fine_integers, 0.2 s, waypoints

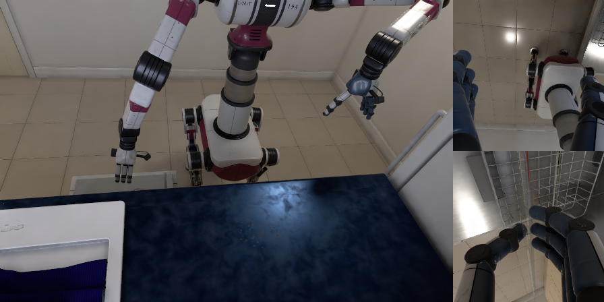R 340 -527 576, 36 -18 -92, 93 0 36, 3, tips 0 -11 145, 23 10 146, 0 10 146, -23 10 146. L 458 249 1032, 0 0 -100, 0 -100 0, 126, tips 0 76 145, 23 -74 147, 0 -74 147, -23 -74 147. Camera 1125 -374 1625, -64 22 -74, 18 97 14
34041,-52737,57601,19790,19099,1932,292,0,-1070,14472,2303,986,14637,0,992,14580,-2303,989,14642,45817,24867,103179,-31415,-3,5,12610,0,7575,14486,2303,-7408,14653,0,-7409,14653,-2303,-7409,14653

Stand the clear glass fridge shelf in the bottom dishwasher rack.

33333,-52721,59374,19797,19100,1915,1422,0,-1868,14368,2303,1790,14640,0,1847,14583,-2303,1794,14645,45796,24889,103195,-31416,-2,2,12610,0,7575,14485,2303,-7410,14652,0,-7410,14652,-2303,-7410,14652
